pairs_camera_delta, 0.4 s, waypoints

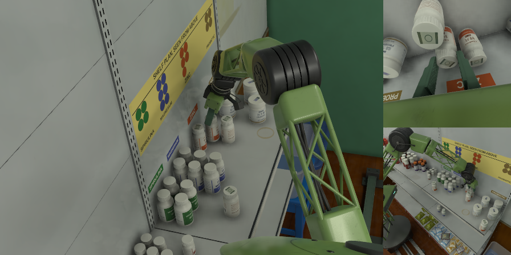R 63 -26 1748, -21 68 70, -39 60 -70, 38. Base. Camera 1145, -11 -78 -61

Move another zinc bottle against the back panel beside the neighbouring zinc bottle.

position x=-22 y=-19 z=-4 rotation rx=-0.3 ry=-1.7 rz=-1.4 grip=-8 | base forward=+0 left=+0 turn_left=+0.0
